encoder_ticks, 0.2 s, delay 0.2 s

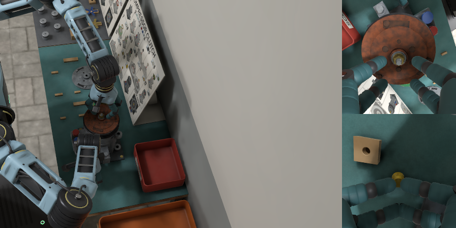R joints 90 65 -123 131 -112 66 155, 324 -229 15, -1 0 -100, -9 100 0, 4, tips 19 -11 107, 19 9 108, -19 5 107, -19 -5 107. L joints 114 -4 -108 81 -62 76 -137, 411 -97 205, 0 1 -100, -82 57 1, 32, tips 19 24 131, 19 -24 131, -19 -24 131, -19 24 131. Torso joints 697. Base. Camera 135 -960 1553, 30 48 -82, 93 -35 13
3076,2791,652,3537,771,2802,3814,4,19,-11,107,19,9,108,-19,5,107,-19,-5,107,3347,2001,818,2968,1341,2917,485,32,19,24,131,19,-24,131,-19,-24,131,-19,24,131,697,0,0,2048

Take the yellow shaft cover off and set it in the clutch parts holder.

3029,2785,669,3518,740,2788,3815,0,19,1,96,19,-8,90,-19,-13,89,-19,13,89,3346,2000,817,2970,1338,2910,488,33,19,25,130,19,-23,131,-19,-23,131,-19,23,131,698,0,0,2048
